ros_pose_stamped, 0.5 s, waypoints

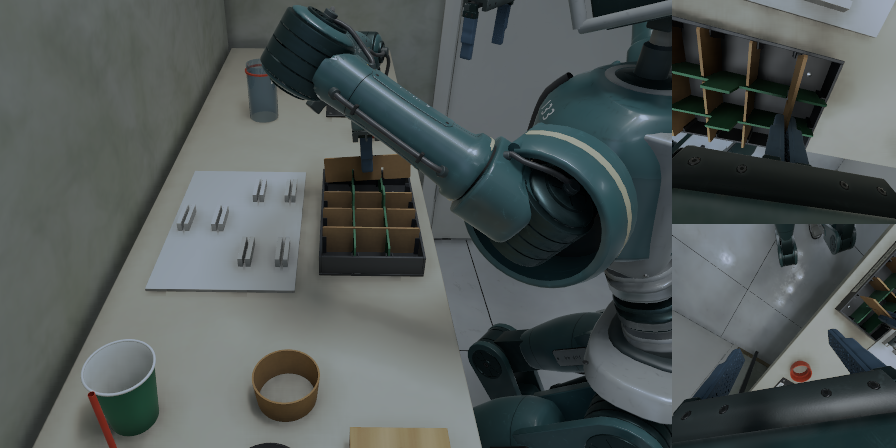R 360 -210 252, 0 0 -100, 0 100 0, 110. L 426 44 76, -7 -5 -100, 65 -76 0, 2. Base. Camera -107 754 573, 53 -62 -58, -76 -66 1
right_pose: {position: {x: 0.3595, y: -0.2101, z: 0.2516}, orientation: {x: 0.000, y: 1.000, z: 0.000, w: 0.000}}
right_gripper: {position: 0.1100}
left_pose: {position: {x: 0.4262, y: 0.0436, z: 0.0765}, orientation: {x: 0.937, y: 0.346, z: -0.041, w: 0.014}}
left_gripper: {position: 0.0024}
base: {forward: 0.0000, left: 0.0000, turn_left: 0.000}

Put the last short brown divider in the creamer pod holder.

right_pose: {position: {x: 0.3596, y: -0.2101, z: 0.2515}, orientation: {x: 0.000, y: 1.000, z: 0.000, w: 0.000}}
left_pose: {position: {x: 0.4272, y: 0.0445, z: 0.0576}, orientation: {x: 0.938, y: 0.347, z: -0.018, w: 0.007}}
left_gripper: {position: 0.0000}
base: {forward: -0.0001, left: -0.0001, turn_left: 0.000}
